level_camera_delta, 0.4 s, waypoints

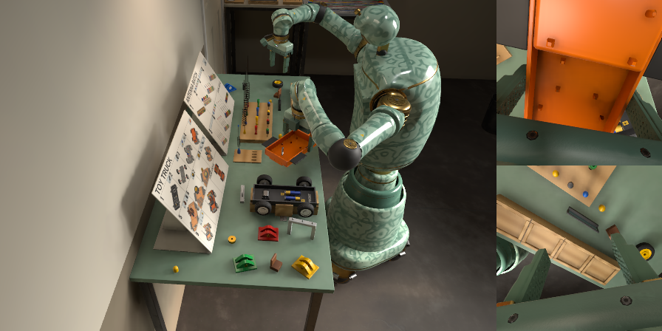R 136 795 1568, -1 100 0, -67 -1 74, 71. L 181 856 1098, 0 100 1, 72 1 -70, 103. Base. Camera 1017, 0 66 75, 100 0 0

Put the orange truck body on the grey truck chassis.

R500500500 L468501383499564501490 B500500499
